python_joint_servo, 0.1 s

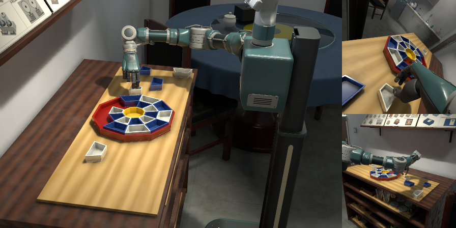R joints 71 48 -66 62 111 -95 -95, 566 -268 72, 1 0 -100, -32 95 0, 14, tips 15 32 124, 23 61 125, 6 61 125, -10 41 65, -21 39 59. Torso joints 655. Base. Camera 168 1489 944, 11 -86 -49, -99 -15 3
arm.servo_j([1.238, 0.835, -1.160, 1.087, 1.942, -1.661, -1.652])
arm.gripper.move(0.014)
arm.move_thumb(0.015, 0.032, 0.124)
arm.move_index(0.023, 0.061, 0.125)
arm.move_middle(0.006, 0.061, 0.125)
arm.move_ring(-0.010, 0.041, 0.065)
arm.move_little(-0.021, 0.039, 0.059)
torso.move(0.655)
base.move(0.000, 0.000, 0.000)

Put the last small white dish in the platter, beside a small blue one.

arm.servo_j([1.236, 0.834, -1.159, 1.074, 1.938, -1.664, -1.663])
arm.gripper.move(0.013)
arm.move_thumb(0.015, 0.033, 0.124)
